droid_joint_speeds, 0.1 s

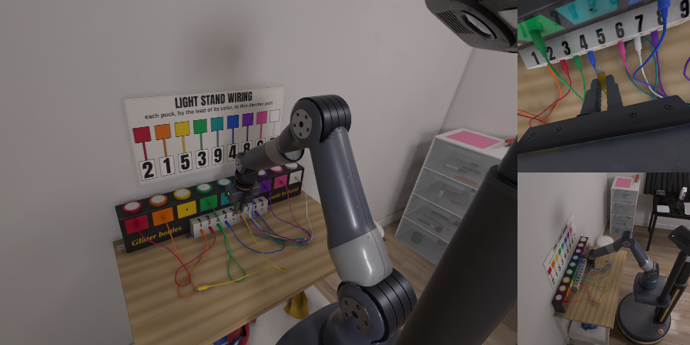R joints -1 42 82 1 42 -1, 597 10 121, 24 2 -97, 2 -100 -1, 11. Torso joints 445. Base. Camera -84 386 712, 73 -49 -49, -53 -85 5

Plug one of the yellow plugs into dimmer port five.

[0.04, 0.59, -0.28, -0.10, -0.19, 0.11, 1.00, 0.001, 0.000, 0.000, 0.00]
